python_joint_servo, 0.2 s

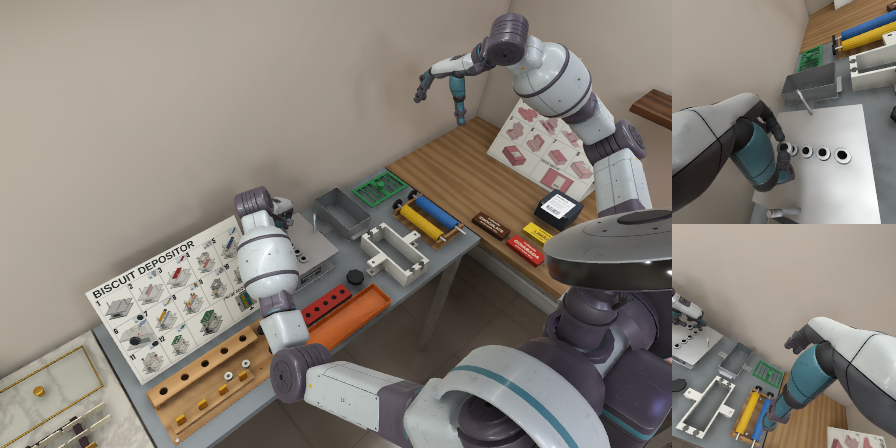R joints 92 64 -46 112 -107 99 -140, 623 -356 1397, 0 0 -100, 100 0 0, 119, tips 21 -14 152, 30 130 154, 6 130 155. L joints 59 12 -28 71 51 -80 -32, 831 33 992, -1 0 -100, -54 84 1, 9, tips 24 -37 134, 27 -78 136, 8 -54 85. Torso joints 554. Base. Camera 27 564 2052, 50 -47 -73, -66 -75 4
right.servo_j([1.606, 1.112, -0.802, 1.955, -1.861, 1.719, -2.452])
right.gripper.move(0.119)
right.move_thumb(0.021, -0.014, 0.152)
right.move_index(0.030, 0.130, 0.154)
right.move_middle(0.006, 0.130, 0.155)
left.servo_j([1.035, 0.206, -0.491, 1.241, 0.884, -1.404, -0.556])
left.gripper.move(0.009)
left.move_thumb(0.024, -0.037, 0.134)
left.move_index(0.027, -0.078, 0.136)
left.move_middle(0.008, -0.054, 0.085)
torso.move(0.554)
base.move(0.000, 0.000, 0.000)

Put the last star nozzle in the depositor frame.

right.servo_j([1.605, 1.113, -0.801, 1.956, -1.860, 1.719, -2.451])
left.servo_j([1.102, 0.156, -0.497, 1.072, 0.876, -1.333, -0.621])
left.gripper.move(0.000)
left.move_thumb(0.026, -0.051, 0.127)
left.move_index(0.029, -0.064, 0.130)
